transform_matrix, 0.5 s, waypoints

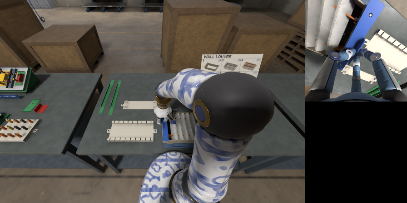R 380 96 962, 2 -3 -100, 1 100 -3, 0, tips 0 -9 146, 5 4 146, -5 4 146. Base. Head 0 49. Camera 18 151 1546, 66 0 -75, 0 -100 0
matrix: -1.000 0.007 0.016 0.380 0.007 0.999 -0.033 0.096 -0.016 -0.033 -0.999 0.962; gripper: 0.000; thumb: 0.000 -0.009 0.146; index: 0.005 0.004 0.146; middle: -0.005 0.004 0.146
base: 0.000 0.000 0.000
head: 0.002 0.851

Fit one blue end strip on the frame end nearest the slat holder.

matrix: -1.000 0.007 0.015 0.380 0.006 0.999 -0.035 0.096 -0.015 -0.035 -0.999 0.950; gripper: 0.026; thumb: 0.000 0.014 0.132; index: -0.021 -0.012 0.123; middle: 0.022 -0.013 0.122
